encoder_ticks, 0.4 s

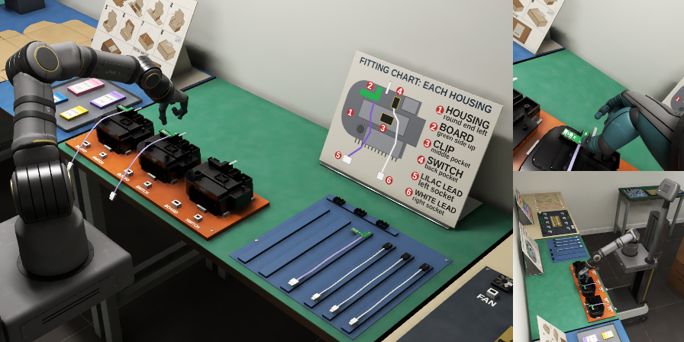R joints 115 -49 128 89 58 27 0, 566 262 127, -1 24 -97, 100 -9 -3, 21, tips 13 16 104, 13 63 105, 5 36 62. Torso joints 552. Base. Camera -460 -1128 1079, 58 61 -55, 72 -69 -1
3362,1492,3504,3066,2706,2350,2047,21,13,16,104,13,63,105,5,36,62,552,0,0,2048

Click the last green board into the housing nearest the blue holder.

3365,1496,3507,3070,2709,2349,2041,22,13,15,104,13,63,105,5,36,62,552,-5,-21,2048
